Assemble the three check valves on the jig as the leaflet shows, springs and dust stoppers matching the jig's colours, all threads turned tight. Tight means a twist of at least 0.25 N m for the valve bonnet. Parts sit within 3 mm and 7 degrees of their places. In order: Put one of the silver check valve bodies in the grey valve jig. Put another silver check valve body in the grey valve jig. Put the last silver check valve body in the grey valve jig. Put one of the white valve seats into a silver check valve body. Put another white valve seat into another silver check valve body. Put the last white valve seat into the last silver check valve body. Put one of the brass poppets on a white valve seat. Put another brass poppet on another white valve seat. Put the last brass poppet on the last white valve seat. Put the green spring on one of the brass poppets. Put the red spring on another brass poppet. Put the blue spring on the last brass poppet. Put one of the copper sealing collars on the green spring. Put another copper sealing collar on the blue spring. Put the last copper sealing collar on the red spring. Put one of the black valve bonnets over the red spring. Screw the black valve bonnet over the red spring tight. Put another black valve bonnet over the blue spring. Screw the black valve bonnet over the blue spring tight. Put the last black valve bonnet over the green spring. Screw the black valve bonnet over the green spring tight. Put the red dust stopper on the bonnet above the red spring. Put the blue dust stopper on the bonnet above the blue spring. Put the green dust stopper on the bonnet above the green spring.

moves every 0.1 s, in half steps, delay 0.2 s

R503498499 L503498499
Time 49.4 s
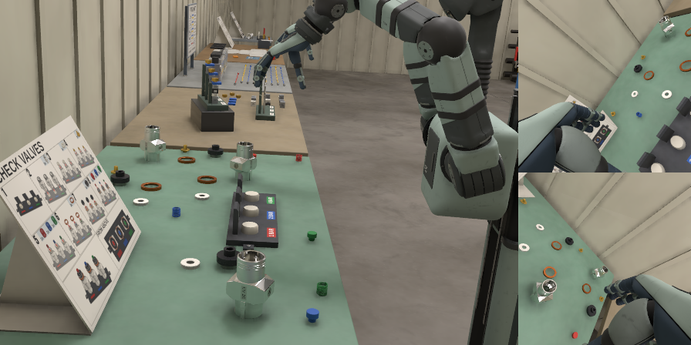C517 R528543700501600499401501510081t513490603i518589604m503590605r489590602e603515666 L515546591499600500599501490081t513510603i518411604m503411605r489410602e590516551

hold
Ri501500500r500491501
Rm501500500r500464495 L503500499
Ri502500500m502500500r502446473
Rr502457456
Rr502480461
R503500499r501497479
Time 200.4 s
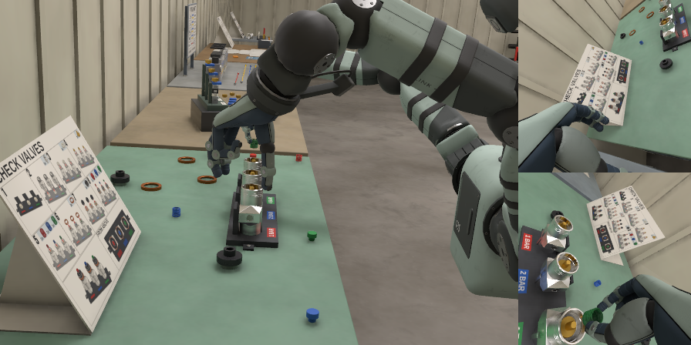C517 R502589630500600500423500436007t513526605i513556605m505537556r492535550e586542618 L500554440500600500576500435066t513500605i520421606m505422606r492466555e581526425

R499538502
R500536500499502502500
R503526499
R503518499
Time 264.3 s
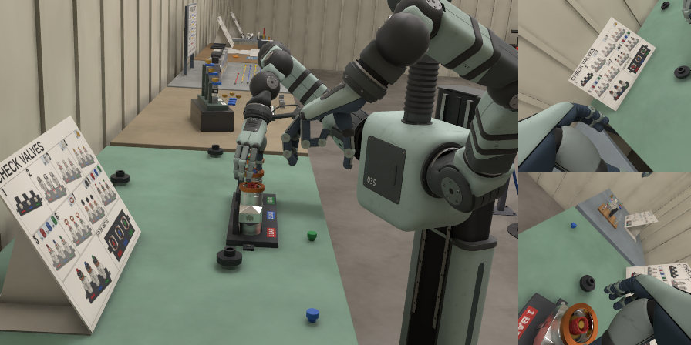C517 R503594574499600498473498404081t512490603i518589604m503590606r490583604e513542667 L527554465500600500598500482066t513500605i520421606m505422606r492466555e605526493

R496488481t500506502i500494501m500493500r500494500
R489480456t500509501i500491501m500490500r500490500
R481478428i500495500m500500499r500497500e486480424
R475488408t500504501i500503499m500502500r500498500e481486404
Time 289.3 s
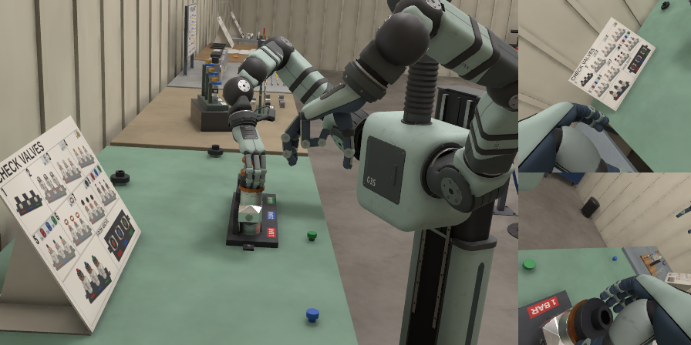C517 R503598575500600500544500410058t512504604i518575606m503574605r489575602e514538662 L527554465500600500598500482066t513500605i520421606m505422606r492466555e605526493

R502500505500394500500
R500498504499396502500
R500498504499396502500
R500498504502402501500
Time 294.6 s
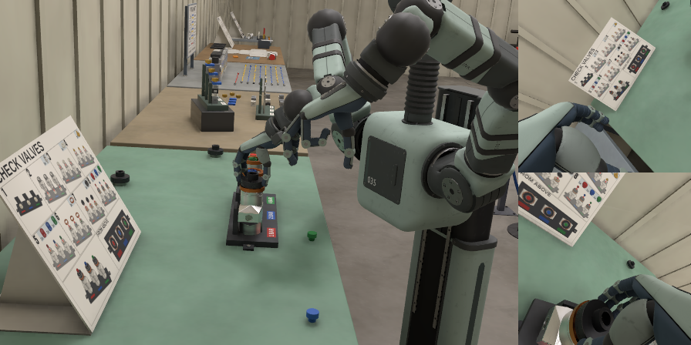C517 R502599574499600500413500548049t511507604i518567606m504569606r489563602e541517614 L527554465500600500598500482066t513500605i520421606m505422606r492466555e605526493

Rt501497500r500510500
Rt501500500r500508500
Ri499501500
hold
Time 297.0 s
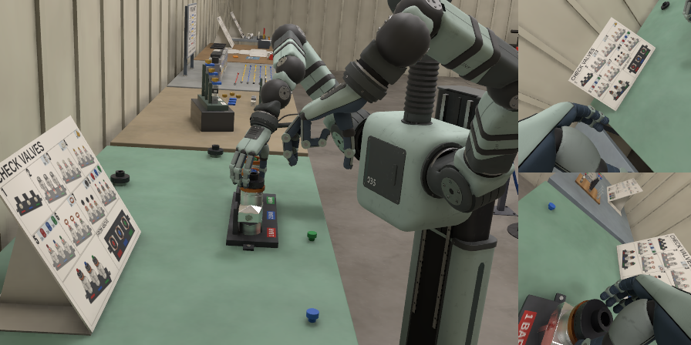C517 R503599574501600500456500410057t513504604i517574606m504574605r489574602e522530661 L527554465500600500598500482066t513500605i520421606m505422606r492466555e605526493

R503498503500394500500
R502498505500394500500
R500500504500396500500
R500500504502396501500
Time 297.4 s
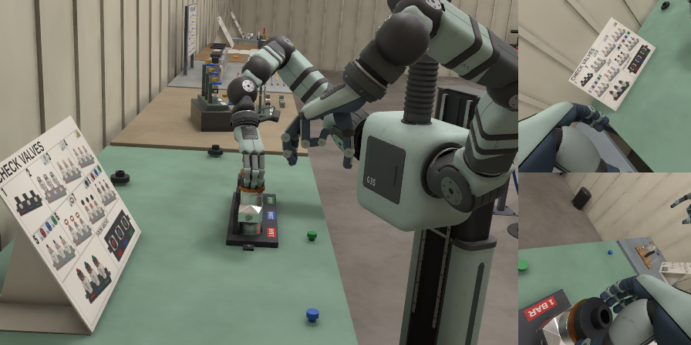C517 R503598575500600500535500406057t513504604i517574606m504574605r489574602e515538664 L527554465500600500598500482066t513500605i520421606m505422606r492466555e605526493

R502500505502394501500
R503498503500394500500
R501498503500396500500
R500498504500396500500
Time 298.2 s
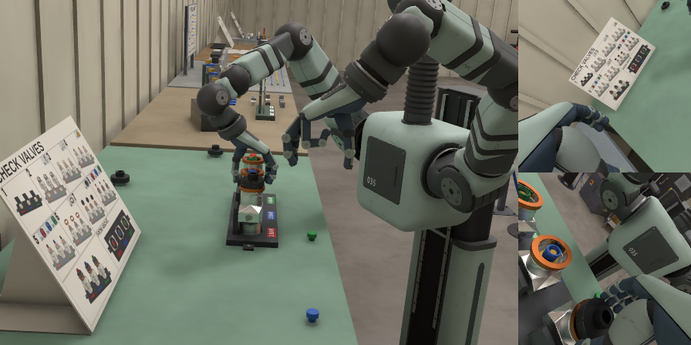C517 R502598575500600500595500531057t513504604i517574606m504574605r489574602e522526621 L527554464500600500598500482066t513500605i520421606m505422606r492466555e605526493

hold
Rt500502500i500499500m500498500r500499500
Rt500506500i500496500m500495500r500495500
hold
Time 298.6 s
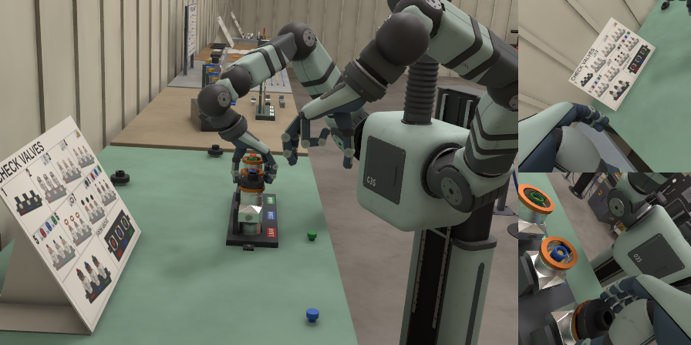C517 R502599576500600500594500535057t513504604i517574606m504574605r489574602e524526618 L527554465500600500598500482066t513500605i520421606m505422606r492466555e605526493

Rt500505500i500496500m500495500r500495500
Rt500505500i500496500m499500500r500495500
Rt499500500i500496500r500495500
Rt500501500i501500500m500499500
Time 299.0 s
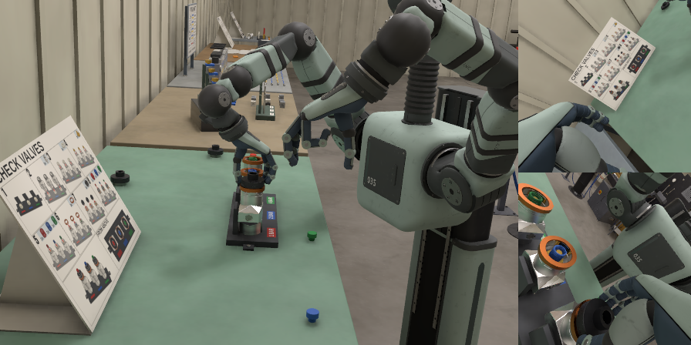C517 R502599576500600500594500535048t513510604i517570606m504570605r489569602e524526618 L527554465500600500598500482066t513500605i520421606m505422606r492466555e605526493

Rt500505500i500498500m501497500
Rt501510499i500496499m501496499
Rt501512499i499494499m500496499
R501500503500508500500
R503500503498544499500t501512499i500493500m500494500r500498500
R503502503498584499500
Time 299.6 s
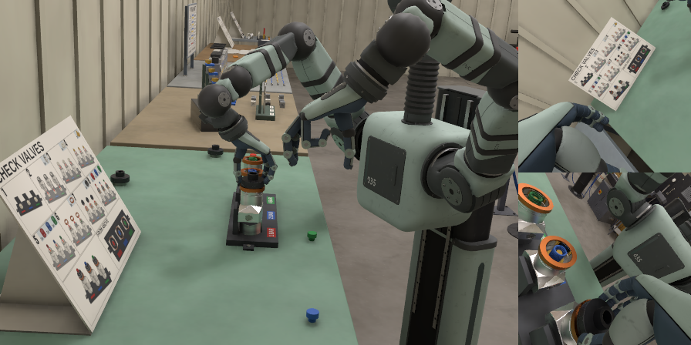C517 R502599576500600500594500534046t513511604i518569605m503570605r489565602e524526618 L527554465500600500598500482066t513500605i520421606m505422606r492466555e605526493

R503504503500602500500
R503504503500604500500m500495499r501498499
R503504499498606499500
R501504498500606500500
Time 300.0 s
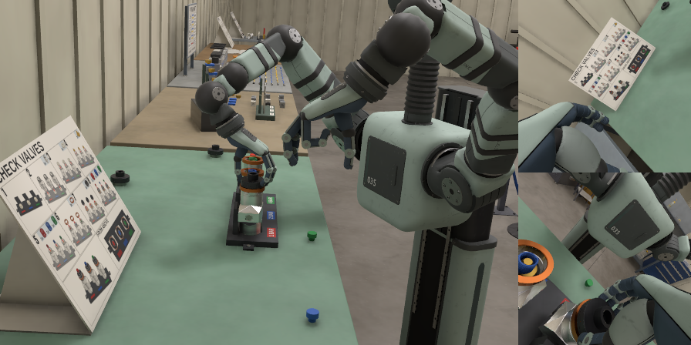C517 R503599576500600500598500482045t513512605i518569605m503570606r489564603e516529636 L527554465500600500598500482066t513500605i520421606m505422606r492466555e605526493

R501504498500606500500
R501504498499606502500
R499504497499606502500
R500504496499606502500
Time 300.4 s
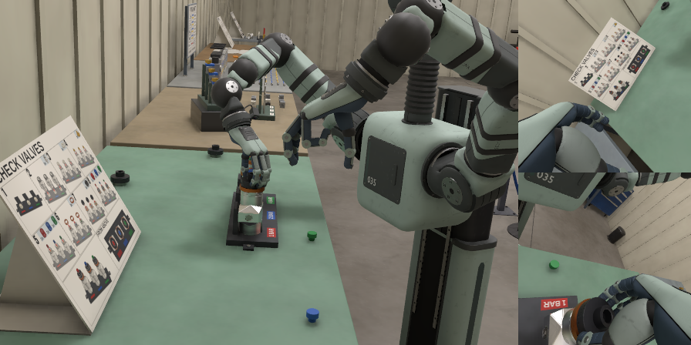C517 R503599575500600501556500417045t515512605i518569605m503570605r490564602e514536658 L527554465500600500598500482066t513500605i520421606m505422606r492466555e605526493

R498504495499606502500t498512498r500499500
R497504497499606502500
R496502498499606502500e537444442
R496502498499606502500
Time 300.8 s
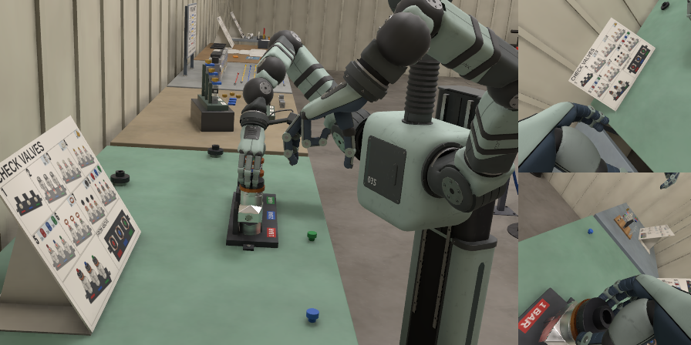C517 R504599574500600500479501402045t515511605i518568605m503569605r490563602e520533665 L527554465500600500598500482066t513500605i520421606m505422606r492466555e604526493

R496502498499606502500e535448391
R496502500499606502500
R497502503499606502500
R497502503501606503500
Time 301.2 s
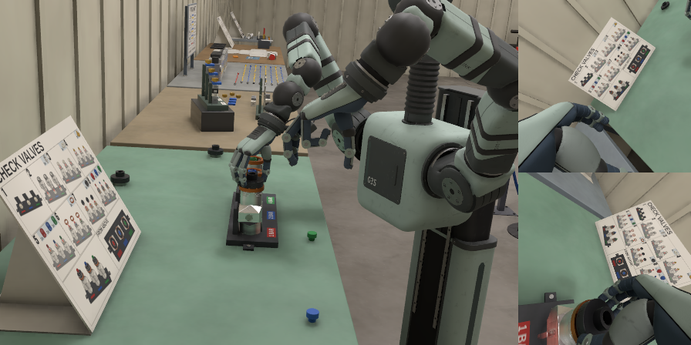C517 R503599574501600500415501447045t513510604i518567606m503569605r490563602e529521648 L527554465500600500598500482066t513500605i520421606m505422606r492466555e604526493

R498502504501606503500
R498502505499598502500t501510500i499497500m500497500e539508393
R500502504499562502500t501503500i500499500m500499500
Rt501500500i500501500m500501500r500501500
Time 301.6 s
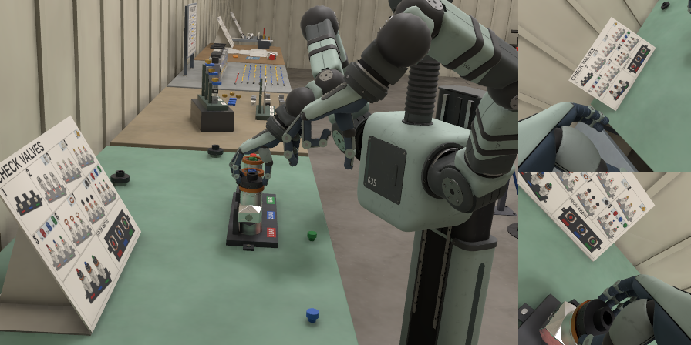C517 R502599574500600500403500523045t512510604i518567606m503569605r490563602e538516622 L527554464500600500598500482066t513500605i520421606m505422606r492466555e604526493

Rt501500500
R500500504t501500500i500501500m500501500r500501500
Rt500499500i500501500m500502500r500502500
Rt500498500i500503500m500503500r500504500
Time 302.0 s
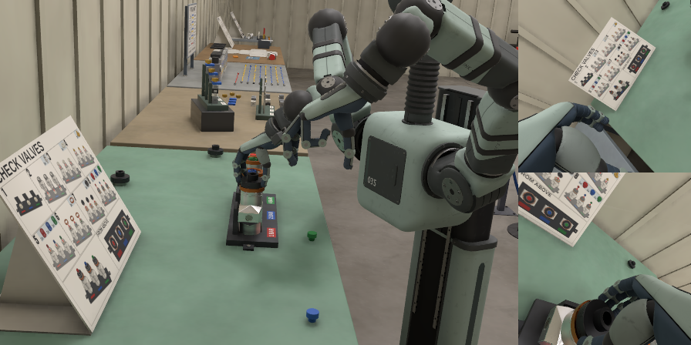C517 R502599574500600499413500549048t512508604i518568606m503570605r489564602e542517615 L527554465500600500598500482066t513500605i520421606m505422606r492466555e605526493

Rt500496500i500506500m500504500r500507500
Rr500508500
Rt500498500r500506500
Ri499501500
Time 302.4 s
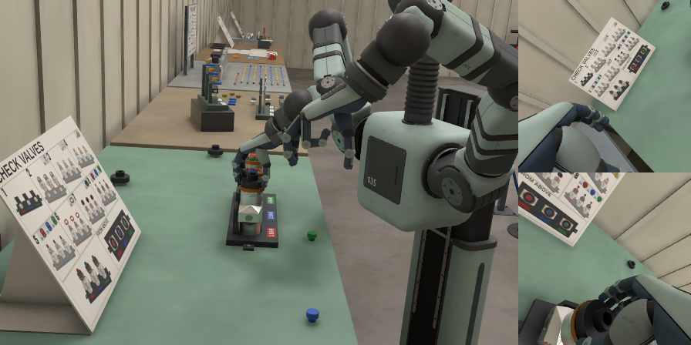C517 R502599574500600500413500548053t512506604i518571606m503573605r489568602e542517614 L527554465500600500598500482066t513500605i520421606m505422606r492466555e605526493

hold
Rr500501500
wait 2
R501498503501458498500
R501498503503414499500
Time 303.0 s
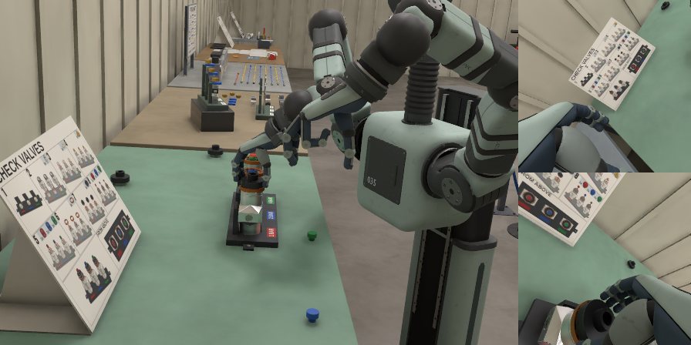C517 R502599574500600500412500548058t512504604i517575606m503574605r489574602e542517614 L527554465500600500598500482066t513500605i520421606m505422606r492466555e605526493

R505498504500398500500e452500608
R505498502500398500500
R501500503500398500500
R504500502500398500500e439548622
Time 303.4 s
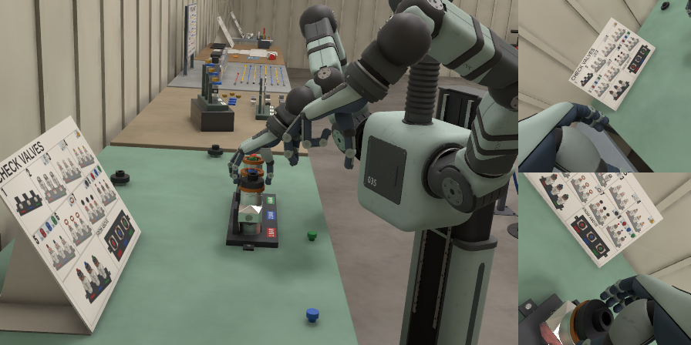C517 R503599574500600500401500489058t512504604i517575606m503574605r489575602e537516630 L527554465500600500598500482066t513500605i520421606m505422606r492466555e605526493

R505500502501398498500
R503500503501396498500
R502500505500396500500
R502500505500396500500
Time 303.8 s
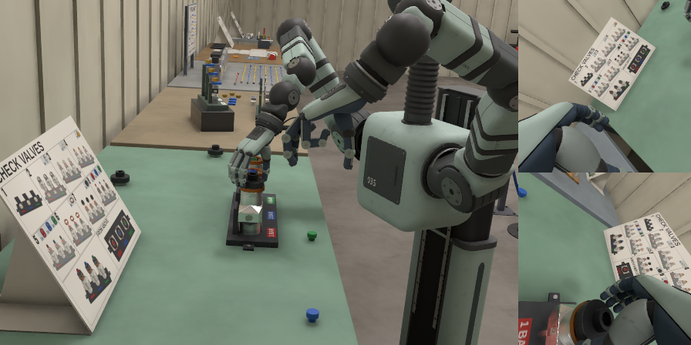C517 R503599574500600500437500422058t512504604i517575606m503574605r489575602e525525655 L527554465500600500598500482066t513500605i520421606m505422606r492466555e604526493

R502498505502396501500
R503498503500396500500
R503500503500396500500
R500500504500398500500
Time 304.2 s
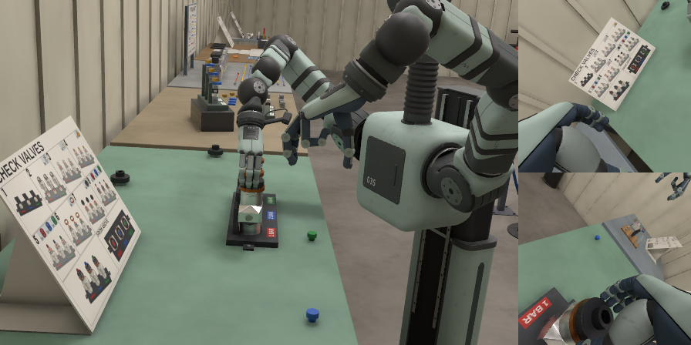C517 R503599575500600500511500401058t512504604i517575606m503574605r489575602e517537666 L527554465500600500598500482066t513500605i520421606m505422606r492466555e605526493

R500500504500398500500
R500500504500404500500
R503498503500440500500
hold
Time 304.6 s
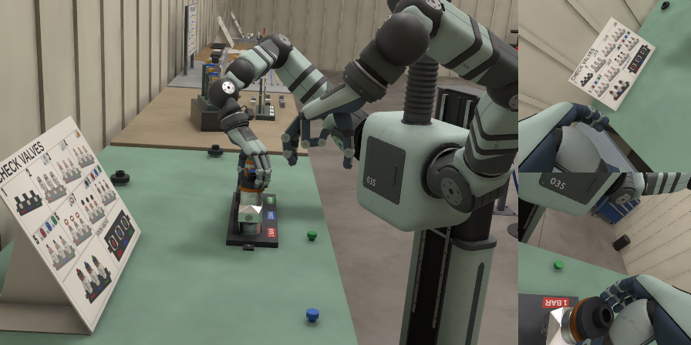C517 R503599575500600500577500436058t512504604i517575606m503574605r489575602e513536654 L527554465500600500598500482066t513500605i520421606m505422606r492466555e605526493

R502498505
R500500504500500500500
hold
Rt500502500m500498500r500498500
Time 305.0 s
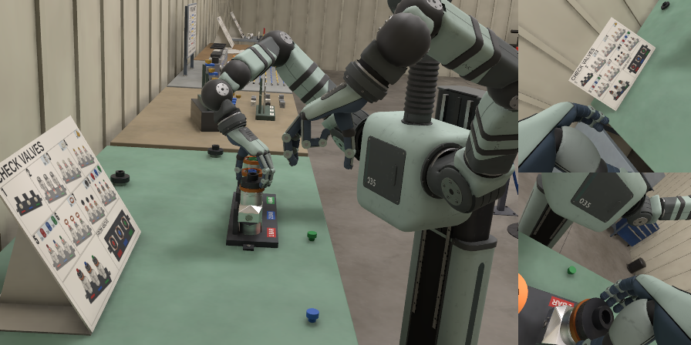C517 R503599576500600500587500451058t512504604i517575606m503574605r489575602e513533647 L527554465500600500598500482066t513500605i520421606m505422606r492466555e605526493

Rt500505500i500497500m500495500r500495500
Rt500505500r500495500
Rt500505500i500496500m500495500r500495500
Rt500505500i500496500m500495500r500495500
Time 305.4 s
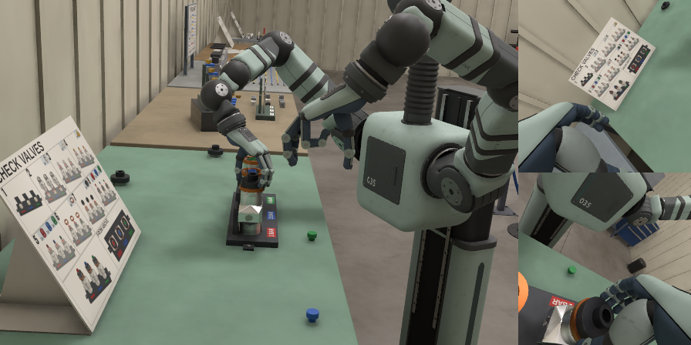C517 R503599575500600500587500451053t512507604i517573606m503571605r489571602e513533647 L527554465500600500598500482066t513500605i520421606m505422606r492466555e605526493

R501498503t500505500i500496500m500500499r500495500
Rt500499500i500496500r500495500
Rt500502500i500499500m500498500r500498500
Rt501507500i500497500m500496500
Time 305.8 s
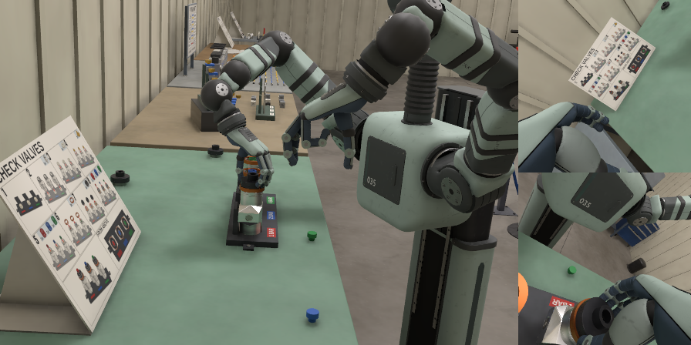C517 R503599575500600500587500451048t512509604i517570606m503570605r489565602e513533647 L527554465500600500598500482066t513500605i520421606m505422606r492466555e605526493

Rt501512499i500495500m500495500
R501500503500508500500i500494499
R502502501500544500500t501512498m500495499
R504502502500574500500i500494499m500494499r500499500
R503500503500556500500
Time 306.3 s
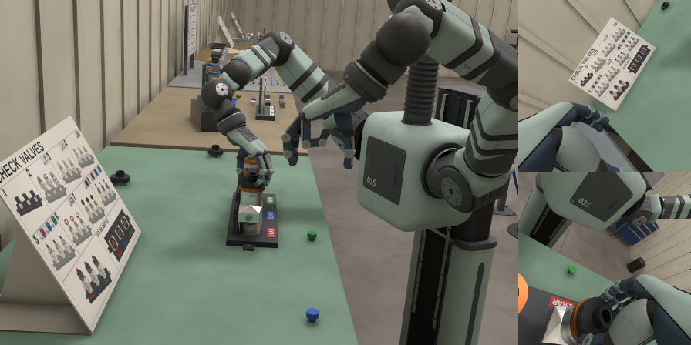C517 R503599575500600500586500449046t513511605i518569606m503570605r489564602e513534647 L527554465500600500598500482066t513500605i520421606m505422606r492466555e605526493

R501500503t501511499
hold
hold
Rt504515498i499492499m500493499
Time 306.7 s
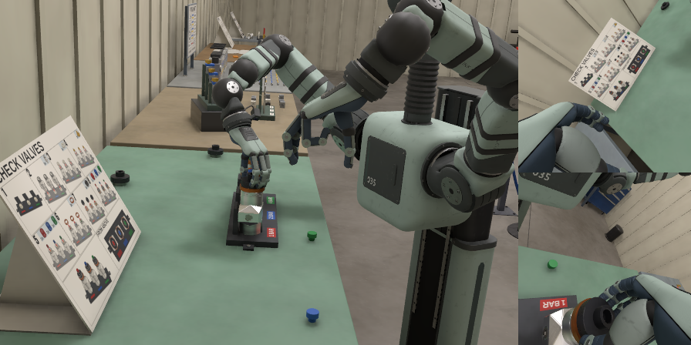C517 R503599575500600500562500422046t511511604i518569605m503570605r489564602e514536657 L527554465500600500598500482066t513500605i520421606m505422606r492466555e605526493

R501500503499502502500t505527494i499485498m500490498
R502502501500510500500t506537488i498479496m501486497
R502504501500520500500t506537488
R502504501500524500500t506538488i498477496m501484497r500498500
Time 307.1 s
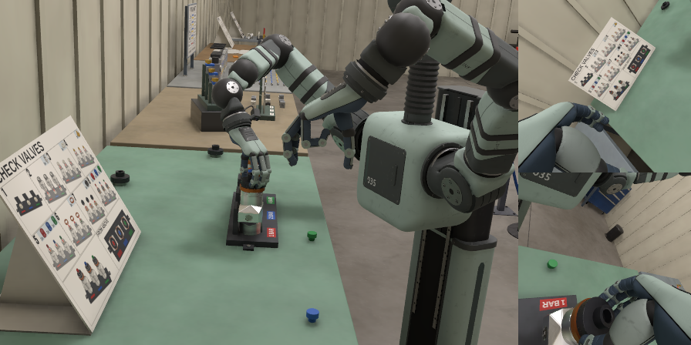C517 R503599575500600500562500422045t511511604i518568605m503569605r489563602e514536657 L527554465500600500598500482066t513500605i520421606m505422606r492466555e605526493

R503504499500522500500i499477495
R503504499500514500500t507538487r500494499
hold
hold
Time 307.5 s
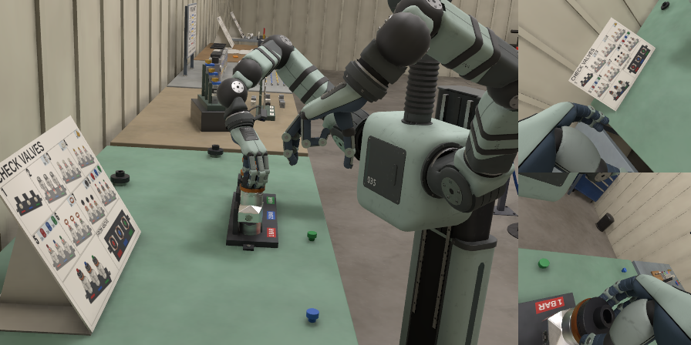C517 R503599575500600500550500413044t510512604i518568605m504569605r489563602e514537660 L527554465500600500598500482066t513500605i520421606m505422606r492466555e605526493

hold
R500504500502508501500t509539486
R500504500500516500500
R502504501500518500500
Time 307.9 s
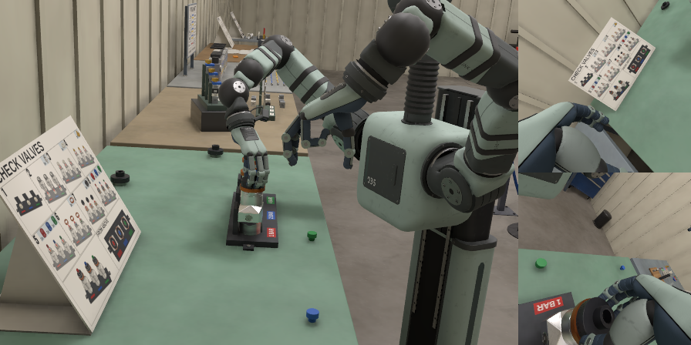C517 R504599575500600500548500412044t510511604i519567605m504568605r489561602e514537661 L527554465500600500598500482066t513500605i520421606m505422606r492466555e604526493

R501504503500516500500r501498500
R502504501500510500500
hold
hold
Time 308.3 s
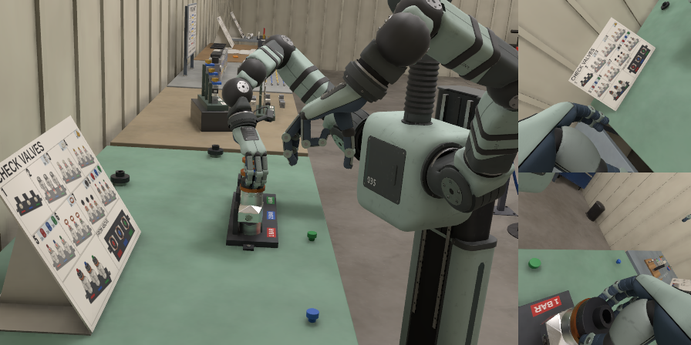C517 R503599575500600500538500408044t511512604i519567605m504568605r489561602e515537662 L527554465500600500598500482066t513500605i520421606m505422606r492466555e605526493

R502504501501508498500e493508501
R502504501501512498500
R501504503500508500500t510539486i497479495m499485496r500497499
hold
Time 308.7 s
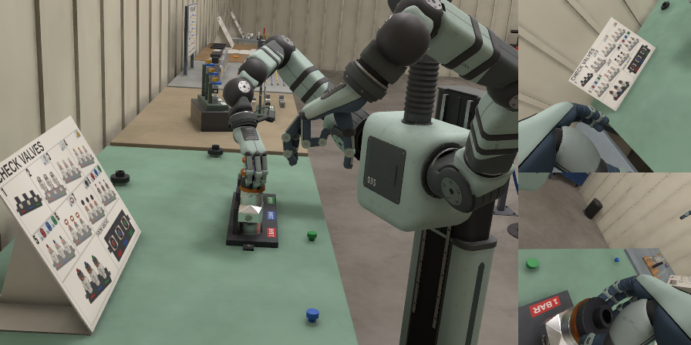C517 R504599575500600500536500407044t511511604i519567605m504568605r490561602e515537663 L527554465500600500598500482066t513500605i520421606m505422606r492466555e605526493

R500504500
hold
R501500503500500500500
hold
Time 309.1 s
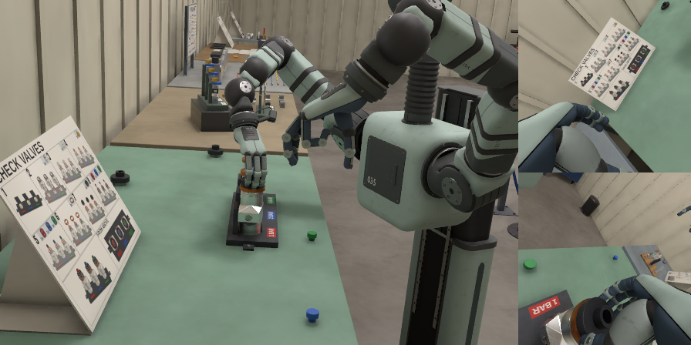C517 R504599575500600500533500406044t511511604i518567605m503568605r489561602e515538663 L527554465500600500598500482066t513500605i520421606m505422606r492466555e605526493

hold
R502500501
R501498503500500500500
hold
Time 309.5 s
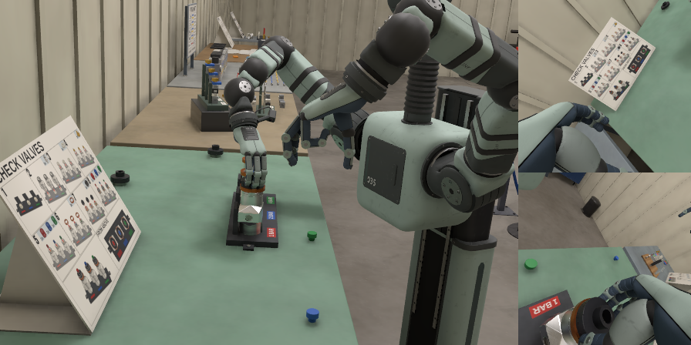C517 R504599575500600500534500406044t512512604i518567605m503568605r489561602e515538663 L527554465500600500598500482066t513500605i520421606m505422606r492466555e605526493

R502500501t510539486i498478495m501486497r501496499
hold
Rt509538488i498479496
Rt505519497i499490499m500493499r500499500
Rt499500500i501500500m499500500r499500500
Rt500499500i500501500r500501500
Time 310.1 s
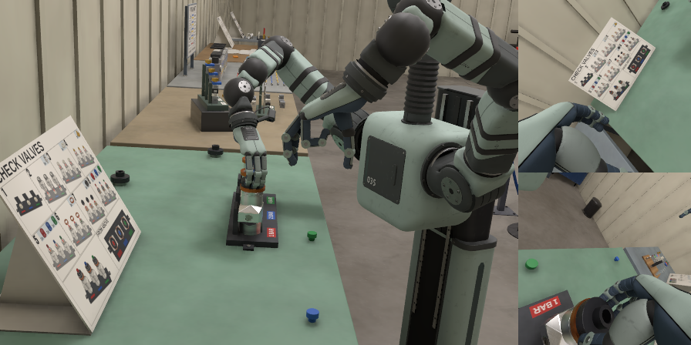C517 R504599575500600500536500407044t512512604i518568605m503568605r490561602e515538663 L527554465500600500598500482066t513500605i520421606m505422606r492466555e605526493

Rm500501500r500501500
Rt501500500i499501500m500501500r500502500
Rt501500500i500501500m500502500r500502500
Rt501496500i500505500m500505500r500506500
